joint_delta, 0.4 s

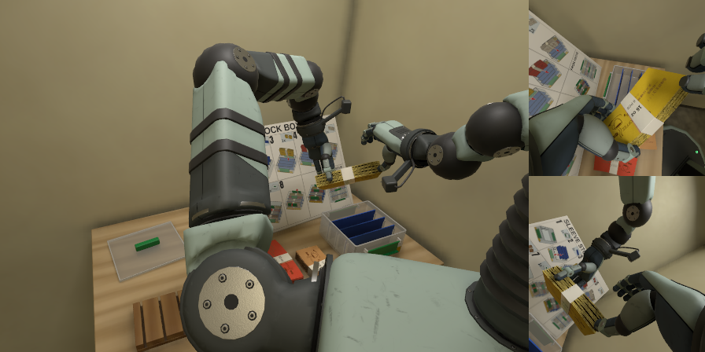R joints 144 12 62 121 40 37 -20, 503 63 307, 61 16 -77, 61 52 60, 53, tips 13 7 105, 18 72 106, 3 72 105, -10 73 102. L joints 131 22 39 75 43 -58 -18, 524 141 222, -62 -36 -70, -77 13 62, 56, tips 12 -5 105, 18 -74 105, 3 -74 105, -10 -74 102. Torso joints 644. Base. Camera -138 148 584, 85 19 -49, 24 -97 3

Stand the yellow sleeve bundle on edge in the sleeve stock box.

R500500500500500500501501t500500500i500500500m500499500r500500500 L482394496366577389641485t500478498i500512499m500506500r500504500 B500500500
